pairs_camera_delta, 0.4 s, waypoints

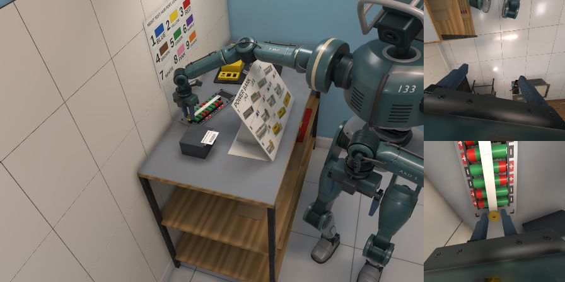R -103 -117 1614, 13 72 68, 81 32 -49, 29. L 381 163 967, 13 72 68, 74 39 -55, 110. Base. Camera 1044, -13 -72 -68

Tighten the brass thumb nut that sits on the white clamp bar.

R: position x=-1 y=+0 z=+0 grip=-15 | base forward=+0 left=+0 turn_left=+0.0
